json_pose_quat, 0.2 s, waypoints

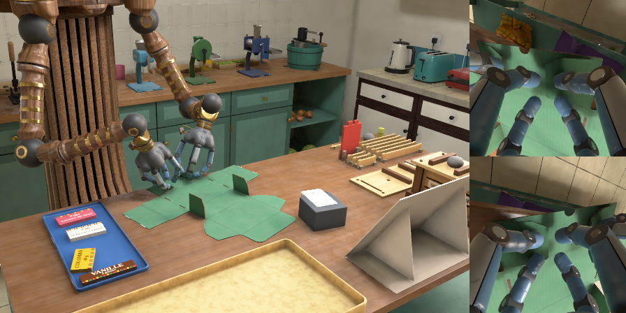R 533 -45 32, 0 45 -89, 70 64 32, 30, tips 0 -22 176, 27 0 179, 0 27 179, -24 4 177. L 541 67 34, 1 -45 -90, -71 62 -32, 33, tips 0 25 177, 27 0 179, 0 -28 178, -26 1 178. Base. Camera 1764 -1062 807, -61 69 -39, 75 67 2
{"right": {"position": [0.533, -0.045, 0.032], "rotation": [0.087, -0.370, -0.900, -0.213], "gripper": 0.030, "thumb": [0.000, -0.022, 0.176], "index": [0.027, 0.000, 0.179], "middle": [0.000, 0.027, 0.179], "ring": [-0.024, 0.004, 0.177]}, "left": {"position": [0.541, 0.067, 0.034], "rotation": [0.083, 0.377, -0.898, 0.213], "gripper": 0.033, "thumb": [0.000, 0.025, 0.177], "index": [0.027, 0.000, 0.179], "middle": [0.000, -0.028, 0.178], "ring": [-0.026, 0.001, 0.178]}, "base": [0.000, 0.000, 0.000]}

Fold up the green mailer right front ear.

{"right": {"position": [0.538, -0.043, 0.034], "rotation": [0.091, -0.368, -0.900, -0.218], "gripper": 0.041, "thumb": [0.000, -0.033, 0.182], "index": [0.028, 0.000, 0.179], "middle": [0.000, 0.028, 0.179], "ring": [-0.030, -0.003, 0.181]}, "left": {"position": [0.538, 0.068, 0.037], "rotation": [0.092, 0.375, -0.895, 0.224], "gripper": 0.055, "thumb": [0.000, 0.047, 0.185], "index": [0.028, 0.000, 0.178], "ring": [-0.047, -0.001, 0.186]}, "base": [0.000, 0.000, 0.001]}
